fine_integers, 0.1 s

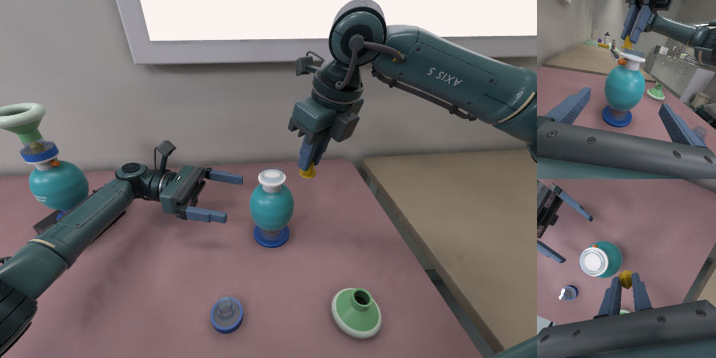R 454 -210 192, 22 9 -97, 40 -92 0, 18. L 508 -67 99, -45 -89 -7, -89 45 2, 110. Base. Camera 112 -26 432, 77 -24 -59, -30 -95 0
45371,-21043,19219,-30098,-6248,-3639,1793,50799,-6664,9887,9029,-14478,8183,10989,0,0,0

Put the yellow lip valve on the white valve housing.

46663,-16052,21731,-29077,-9250,-3495,1419,50796,-6664,9830,9031,-14479,8179,10989,-13,7,-1
